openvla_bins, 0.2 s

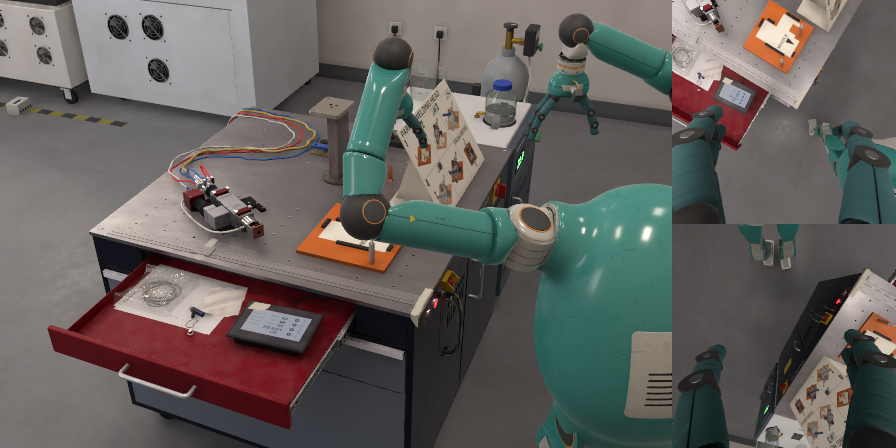R 518 -213 1770, 3 84 54, -100 6 -3, 126, tips 0 -75 146, 12 74 147, -12 74 147. L 108 -166 1610, 1 61 79, 100 -6 3, 126, tips 0 75 145, 12 -74 147, -12 -74 147. Base. Camera 2002, -3 -84 -54

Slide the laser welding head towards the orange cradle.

128 128 128 128 128 128 255 128 128 128 128 128 128 128 128 128 128 128 128 128 128 128 255 128 128 128 128 128 128 128 128 128 146 111 148
